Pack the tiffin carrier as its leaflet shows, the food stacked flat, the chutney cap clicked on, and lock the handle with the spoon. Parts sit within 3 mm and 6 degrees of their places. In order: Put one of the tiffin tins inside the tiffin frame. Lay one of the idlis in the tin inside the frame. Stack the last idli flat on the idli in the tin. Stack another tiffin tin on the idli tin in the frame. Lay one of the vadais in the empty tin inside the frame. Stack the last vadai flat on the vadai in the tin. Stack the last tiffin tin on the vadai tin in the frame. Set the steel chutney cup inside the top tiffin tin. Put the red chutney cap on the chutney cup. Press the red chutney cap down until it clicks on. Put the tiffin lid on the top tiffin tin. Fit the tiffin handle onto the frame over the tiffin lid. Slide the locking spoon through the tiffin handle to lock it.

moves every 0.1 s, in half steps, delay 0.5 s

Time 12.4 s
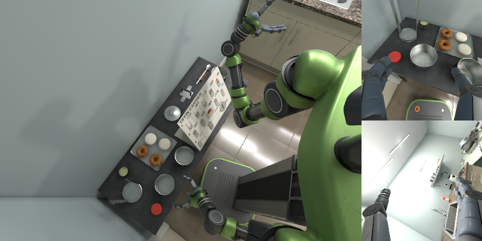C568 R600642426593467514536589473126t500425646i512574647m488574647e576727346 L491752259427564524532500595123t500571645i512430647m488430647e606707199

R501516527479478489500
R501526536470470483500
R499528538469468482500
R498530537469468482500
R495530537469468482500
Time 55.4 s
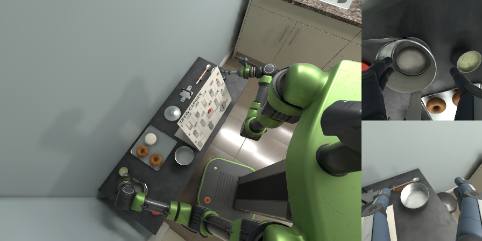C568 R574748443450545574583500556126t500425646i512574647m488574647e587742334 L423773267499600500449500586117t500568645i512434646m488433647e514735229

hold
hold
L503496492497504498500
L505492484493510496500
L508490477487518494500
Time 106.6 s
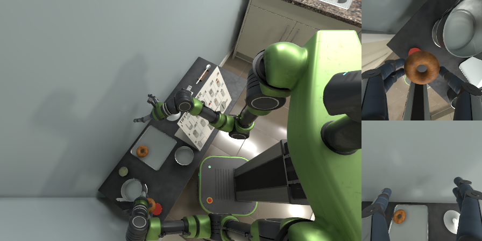C568 R448711354425553540547500588126t500427645i512572647m488572647e568730333 L450752242500600500482500598066t500542645i512459646m488459646e534727223

L445498547
L425498560
L415496570500500503500
L415496570
L428502560
L444508548
L467514530
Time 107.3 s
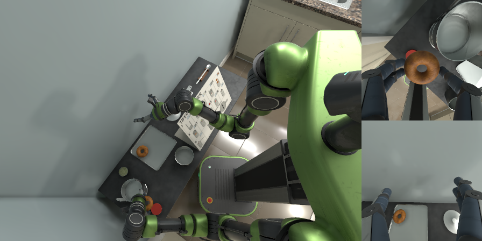C568 R448711354425553540547500588126t500427645i512572647m488572647e568730333 L442752249501600500482500598066t500542645i512459646m488459646e526725225

L485518513
L497514503
hold
hold
hold
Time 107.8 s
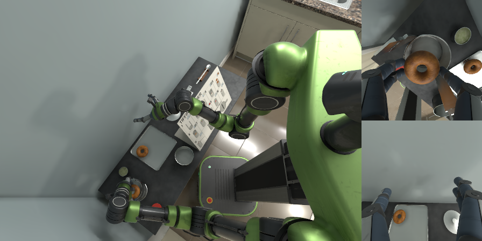C568 R448711354425553540547500588126t500427645i512572647m488572647e568730333 L427753261500600500482500598066t500542645i512459646m488459646e513718230

hold
L501498499
L500498497
hold
hold
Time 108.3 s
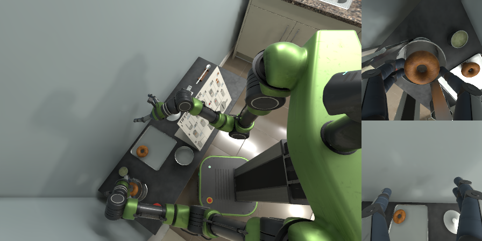C568 R448711354425553540547500588126t500427645i512572647m488572647e568730333 L426755262500600500482500598066t500542645i512459646m488459646e513718230

hold
Lt500510500i500493500m500493500
hold
Lt500510500i500493500m500493500
Lt500509500i500493500m500493500
Li500493500m500493500
Lt500505500i500493499m500493499
Lt500504500i500495499m500494499
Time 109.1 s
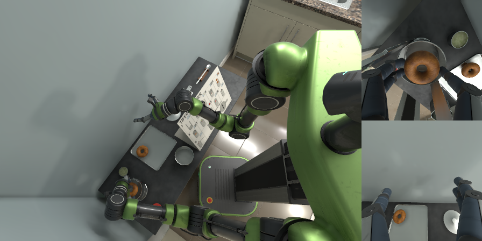C568 R448711354425553540547500588126t500427645i512572647m488572647e568730333 L426755261500600500482500598076t500548645i512455646m488456647e513718230

Lt500504500i500496500m500496500
hold
Lt500503500m500498500
Lt500503500i500498500m500498500
Lt500503500m500498500
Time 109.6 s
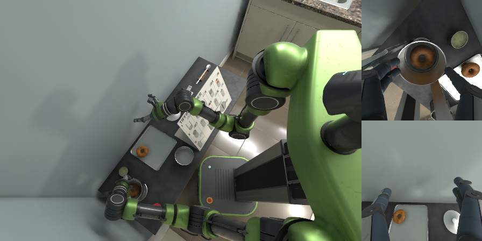C568 R448711354425553540547500588126t500427645i512572647m488572647e568730333 L426755261500600500482500598096t500559646i512445646m488445646e513718230

Lt500503500i500498500m500498500
Lt500501500i500494500m500495500
Lt500504500i500491500m500492500
L501496499
L499494493494498503500i500496500
L496490484488494505500
L494488476481492509500
L492486467475490512500
L489484464471490513500
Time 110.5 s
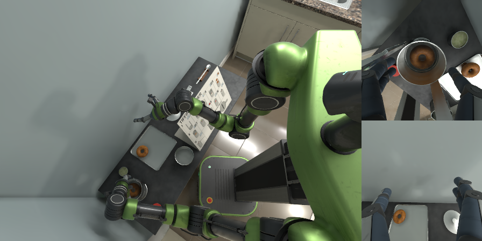C568 R448711354425553540547500588126t500427645i512572647m488572647e568730333 L426755261500600500482500598113t500566645i512436646m488436646e513718230

L490484463468488513500
L490486466471490513500
L493488471475492512500
L494490478483494508500
L496492487488496505500
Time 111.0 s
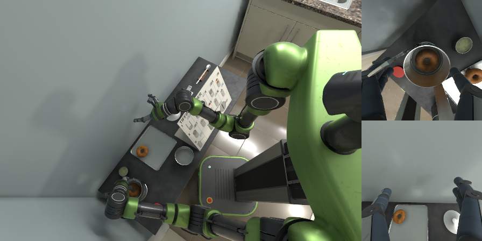C568 R448711354425553540547500588126t500427645i512572647m488572647e568730333 L424753256494599486476512596117t500568645i512433646m488434646e514719231

L498496491
hold
hold
hold
L503498500
